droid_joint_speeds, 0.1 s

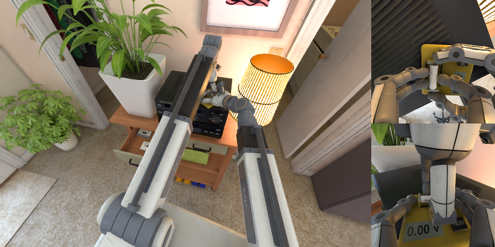R joints -17 96 68 52 -42 27, 660 149 397, 60 73 -33, 79 -60 12, 68, tips 0 -43 145, 12 42 146, -12 43 146. L joints -1 109 231 0 -109 61, 666 159 387, 0 1 -100, -50 -87 -1, 14, tips 0 17 129, 12 -15 130, -12 -15 130. Torso joints 675. Camera 33 28 883, 61 23 -75, 36 -93 0

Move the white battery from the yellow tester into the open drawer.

[0.00, 0.00, 0.000, 0.00, 0.00, 0.00, 0.44, 0.000, 0.000, 0.000, 0.000, 0.000, 0.000, 0.000, 0.000, 0.000, 0.00, 0.00, 0.000, 0.00, 0.00, 0.00, 0.89, 0.000, 0.000, 0.000, 0.000, 0.000, 0.000, 0.000, 0.000, 0.000, 0.000]
